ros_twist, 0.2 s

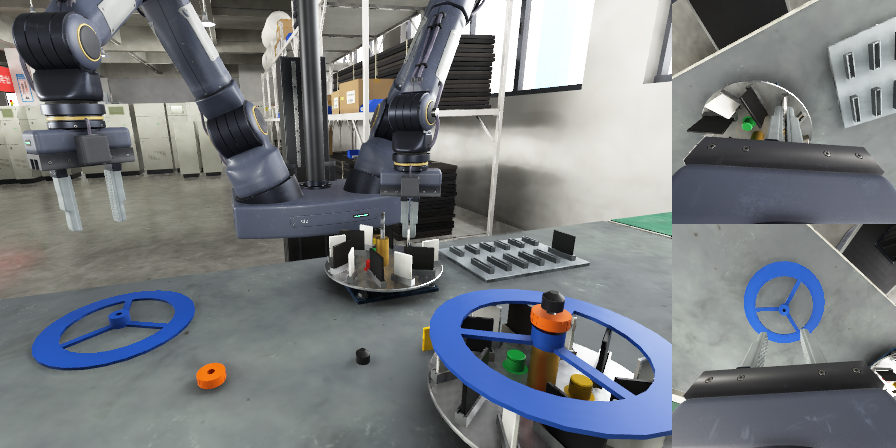R 401 -416 172, 0 0 -100, -61 79 0, 46. L 347 99 77, 0 0 -100, 47 88 0, 3. Base. Camera 975 -228 296, -92 26 -28, 28 96 -3

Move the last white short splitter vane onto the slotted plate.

right_twist: {linear: {x: 0.000, y: 0.000, z: 0.000}, angular: {x: 0.00, y: 0.00, z: 0.00}}
right_gripper: {position: 0.046}
left_twist: {linear: {x: 0.000, y: 0.000, z: 0.000}, angular: {x: 0.00, y: 0.00, z: 0.00}}
left_gripper: {position: 0.017}
cmd_vel: {linear: {x: 0.000, y: 0.000}, angular: {z: 0.00}}
